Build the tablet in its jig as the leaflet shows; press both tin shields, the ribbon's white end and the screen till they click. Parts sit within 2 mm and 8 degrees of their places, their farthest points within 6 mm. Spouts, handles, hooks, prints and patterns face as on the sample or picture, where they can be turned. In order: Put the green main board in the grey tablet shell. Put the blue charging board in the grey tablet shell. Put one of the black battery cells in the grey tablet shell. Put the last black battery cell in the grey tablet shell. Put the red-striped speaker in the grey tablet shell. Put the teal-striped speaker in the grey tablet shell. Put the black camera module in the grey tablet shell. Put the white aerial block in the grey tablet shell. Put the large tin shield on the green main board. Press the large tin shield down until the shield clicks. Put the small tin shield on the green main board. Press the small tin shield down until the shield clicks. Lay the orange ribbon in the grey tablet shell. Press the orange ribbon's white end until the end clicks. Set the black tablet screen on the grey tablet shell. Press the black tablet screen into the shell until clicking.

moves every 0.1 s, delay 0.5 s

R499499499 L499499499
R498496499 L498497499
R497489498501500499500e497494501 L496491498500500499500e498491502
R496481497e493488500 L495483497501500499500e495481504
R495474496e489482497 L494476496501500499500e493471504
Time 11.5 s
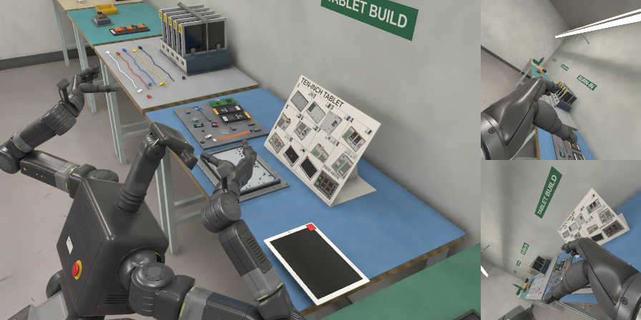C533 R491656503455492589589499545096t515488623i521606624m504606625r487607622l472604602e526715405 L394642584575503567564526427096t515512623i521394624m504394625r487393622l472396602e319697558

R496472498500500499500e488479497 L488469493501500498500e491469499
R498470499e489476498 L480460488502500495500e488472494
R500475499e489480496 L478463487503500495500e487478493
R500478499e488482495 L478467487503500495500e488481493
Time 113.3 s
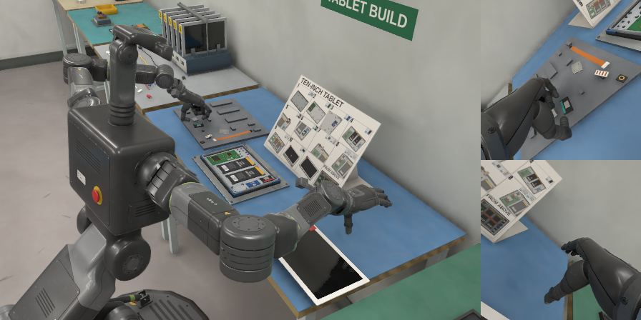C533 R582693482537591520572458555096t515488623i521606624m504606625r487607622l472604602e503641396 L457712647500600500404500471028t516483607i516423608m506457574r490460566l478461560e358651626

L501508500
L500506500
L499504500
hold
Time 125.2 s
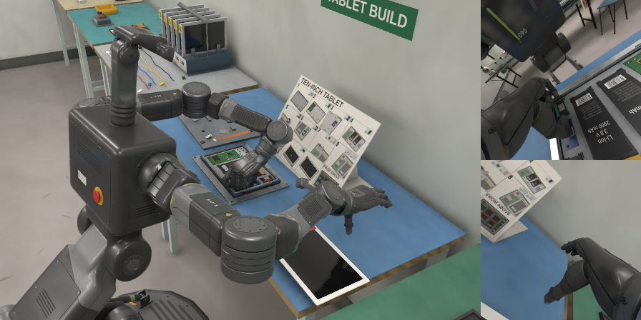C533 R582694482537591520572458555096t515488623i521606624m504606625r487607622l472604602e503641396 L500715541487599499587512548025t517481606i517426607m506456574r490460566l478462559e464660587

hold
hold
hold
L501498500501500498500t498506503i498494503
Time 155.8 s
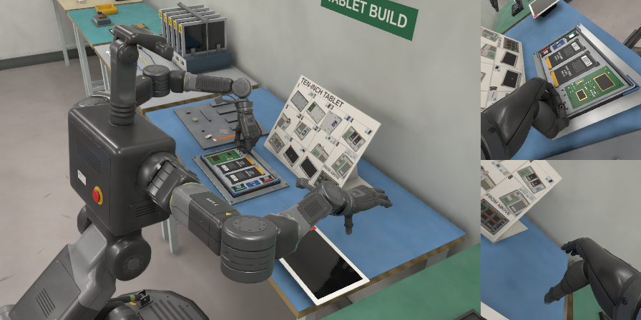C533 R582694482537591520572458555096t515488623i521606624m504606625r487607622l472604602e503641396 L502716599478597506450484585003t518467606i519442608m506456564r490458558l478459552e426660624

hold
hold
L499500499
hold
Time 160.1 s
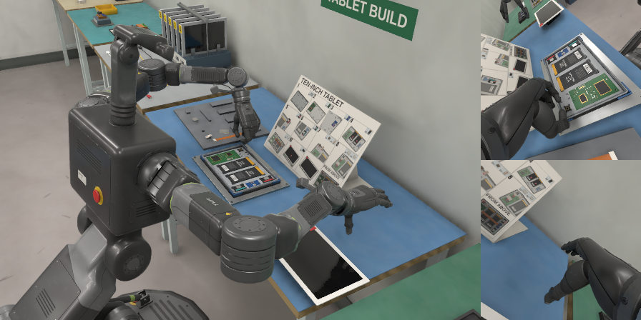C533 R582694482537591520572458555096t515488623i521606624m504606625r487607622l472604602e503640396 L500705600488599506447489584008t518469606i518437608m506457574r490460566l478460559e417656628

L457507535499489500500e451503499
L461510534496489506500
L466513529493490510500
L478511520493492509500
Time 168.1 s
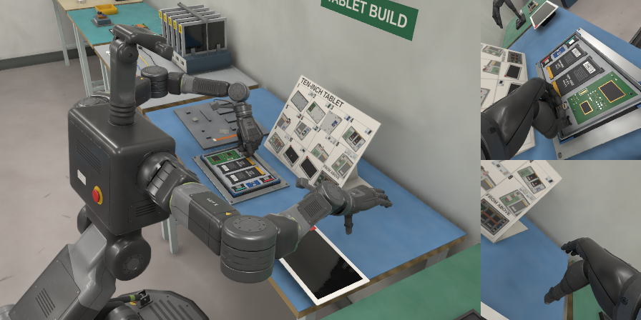C533 R582694482537591520572458555096t515488623i521606624m504606625r487607622l472604602e503641396 L505716591492599506453491588002t517467606i518443608m507456565r490458559l479459553e425661625

hold
hold
L499496500t500505500i499491500m500500502r500500502l500500501
L499493500t499510500i498484500m500501505
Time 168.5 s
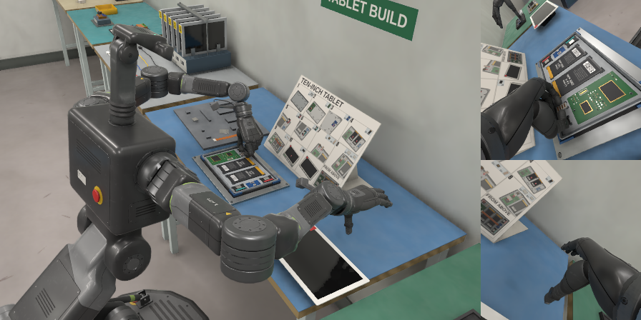C533 R582694482537591520572458555096t515488623i521606624m504606625r487607622l472604602e503641396 L505716591492600506453491588006t517469606i518441607m507456565r490458559l479459553e424661625

L499489500t499511501i498483499m500500506l500501502
L499486500t499509502i499492500m500500506r500500502
L498483501500499498500t500504500i500499500m500500504l500500502
L496482503501497495500r500500502l500500502e489489505
L494485507501493491500i500502500m500500501r500500502
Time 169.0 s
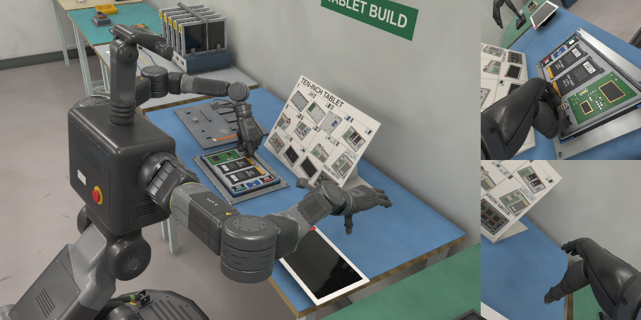C533 R582694482537591520572458555096t515488623i521606624m504606625r487607622l472604602e503641396 L505715591492599506453491588014t517473606i517432608m507456567r490459560l478459554e424661625

L492489510501490487500m500500501l500500502
L490492513501488485500r500500502
L488492516501487485500
L487493519501487486500r500500502l501500501
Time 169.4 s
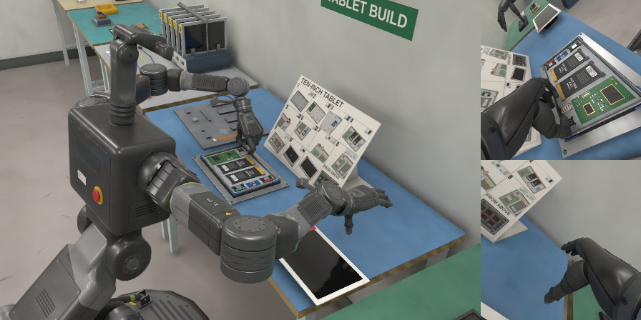C533 R582694482537591520572458555096t515488623i521606624m504606625r487607622l472604602e503640396 L505709592495600506451492587026t517481607i516424608m507456573r490459562l478460556e422658626

L487494521501486488500r500501501
L485496525500484491500
L483498529499483493500r500501501l500501501e465498502
L482501533498482496500e466497501
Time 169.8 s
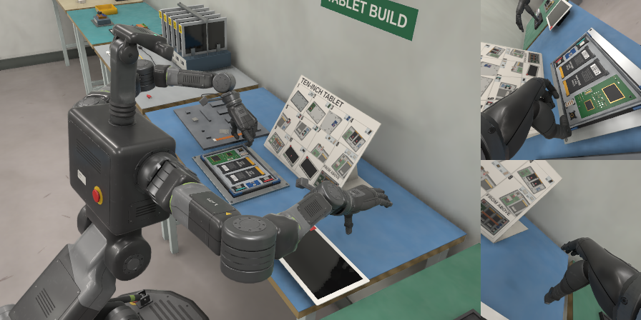C533 R582694482537591520572458555096t515488623i521606624m504606625r487607622l472604602e503640396 L502706597512599508437501578025t517481606i516425608m507456574r490459564l478460558e408658631

L482501534498481497500
L482502534497480499500
L483503533497481500500
L485505532496482502500
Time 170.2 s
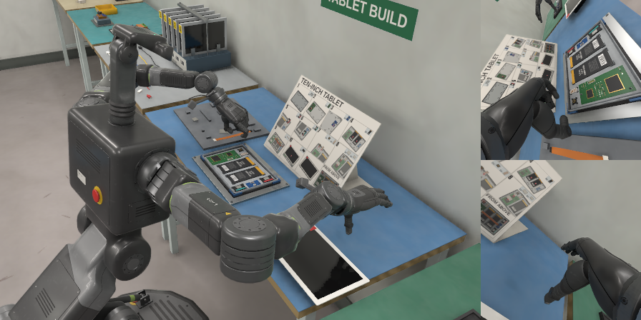C533 R582694482537591520572458555096t515488623i521606624m504606625r487607622l472604602e503641396 L497704607523596513423510563025t517481606i516425608m507456574r490460565l479460559e393658633

L486507530494482504500
L488508526493483506500
L490509522492485508500
L492509519491486509500
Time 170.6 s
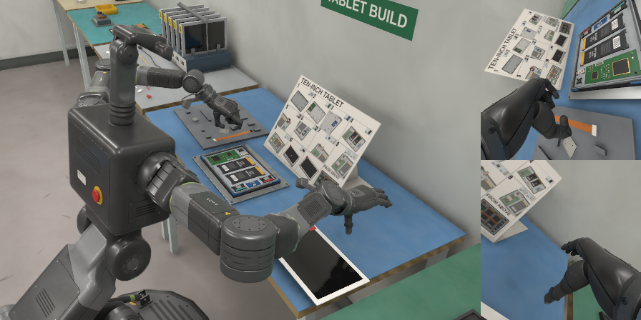C533 R582694482537591520572458555096t515488623i521606624m504606625r487607622l472604602e503641396 L490705620522596515409514540025t517481606i516425608m507456574r490460566l479461560e382658632

L494509515491487509500
L496507510493490507500e507496501
L497504506496493504500
L498501503
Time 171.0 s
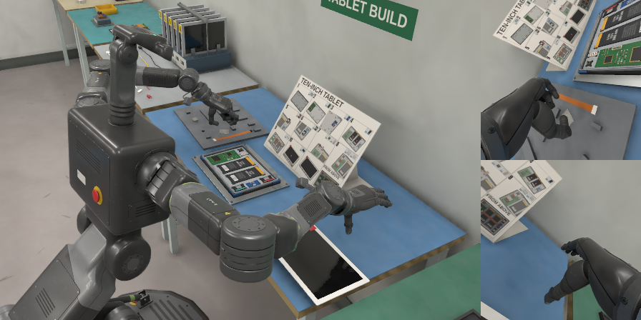C533 R582694482537591520572458555096t515488623i521606624m504606625r487607622l472604602e503641396 L485709631511599510402509516025t517481606i516425608m507456574r490460566l479461560e379658632

L499500501
L499499500500500500500
hold
hold
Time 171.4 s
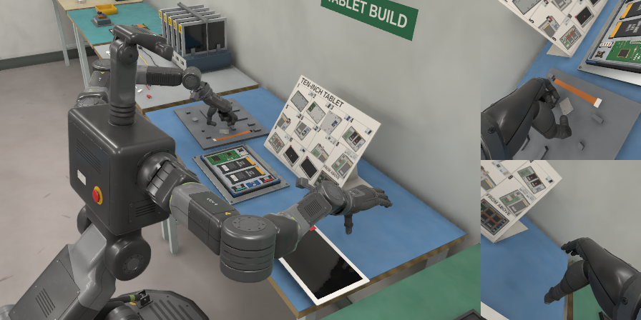C533 R582694482537591520572458555096t515488623i521606624m504606625r487607622l472604602e503641396 L483712635501600501400501501025t517481606i516425608m507456574r490460566l479461560e381657632

L502501499
L504504498
L505508496
L505509496
L503509498
L500508500
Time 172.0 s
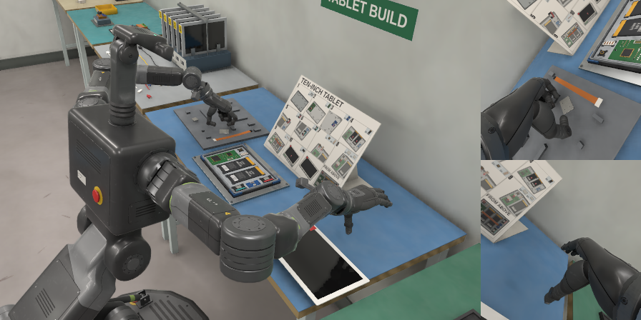C533 R582694482537591520572458555096t515488623i521606624m504606625r487607622l472604602e503641396 L483712636500600500400500500025t517481606i516425608m507456574r490460566l479461560e382657632

L499506500
L499504500
hold
hold
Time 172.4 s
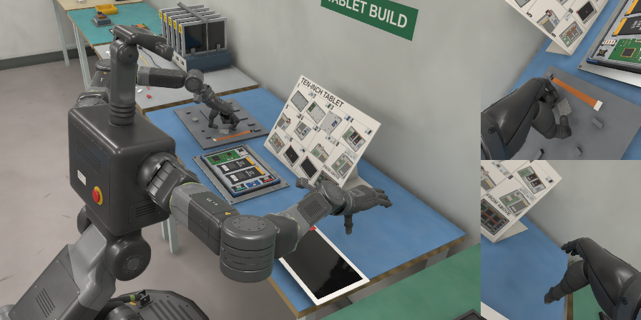C533 R582694482537591520572458555096t515488623i521606624m504606625r487607622l472604602e503641396 L485716634500600500400500500025t517481606i516425608m507456574r490460566l479461560e384659633

hold
Lt500498500i500503500
Lt500496500i500505500
hold
